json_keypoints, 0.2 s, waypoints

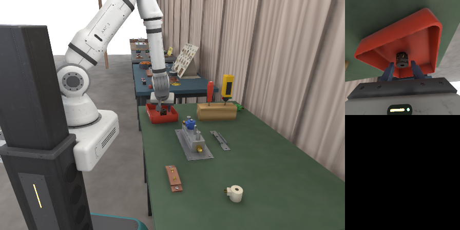R 388 -274 887, 58 4 -81, -7 100 0, 46. Base. Camera -617 -439 1310, 91 11 -41, 12 -99 2
{"arm": {"points": [318.5, -278.6, 984.7, 390.6, -307.1, 887.4, 386.2, -241.2, 887.2]}, "base": [0.0, 0.0, 0.000]}

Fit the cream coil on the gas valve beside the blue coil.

{"arm": {"points": [318.6, -278.5, 1004.8, 390.6, -307.1, 907.4, 386.2, -241.2, 907.2]}, "base": [0.2, 0.0, 0.000]}
